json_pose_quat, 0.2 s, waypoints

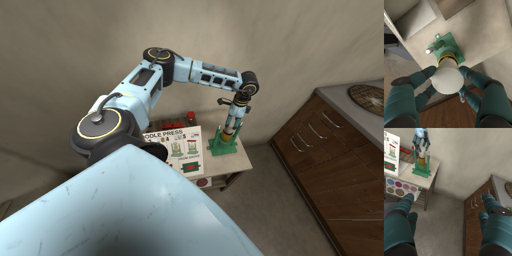R 456 -335 453, 45 68 -58, 89 -33 31, 112, tips 19 -66 131, 19 66 131, -19 66 131, -19 -66 131. L 505 217 250, 0 0 -100, 89 46 0, 36, tips 19 25 130, 19 -26 131, -19 -26 130, -19 26 131. Base. Head 49 54. Camera 102 54 749, 38 44 -81, 75 -66 0
{"right": {"position": [0.456, -0.335, 0.453], "rotation": [0.137, -0.687, -0.562, -0.440], "gripper": 0.112, "thumb": [0.019, -0.066, 0.131], "index": [0.019, 0.066, 0.131], "middle": [-0.019, 0.066, 0.131], "ring": [-0.019, -0.066, 0.131]}, "left": {"position": [0.505, 0.217, 0.250], "rotation": [0.002, -0.522, -0.853, -0.001], "gripper": 0.036, "thumb": [0.019, 0.025, 0.130], "index": [0.019, -0.026, 0.131], "middle": [-0.019, -0.026, 0.130], "ring": [-0.019, 0.026, 0.131]}, "base": [0.000, 0.000, 0.000], "head": [0.849, 0.949]}

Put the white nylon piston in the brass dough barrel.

{"left": {"position": [0.505, 0.218, 0.248], "gripper": 0.021, "thumb": [0.019, 0.003, 0.122], "index": [0.019, 0.009, 0.115], "middle": [-0.019, 0.009, 0.115], "ring": [-0.019, -0.009, 0.115]}, "head": [0.847, 0.949]}
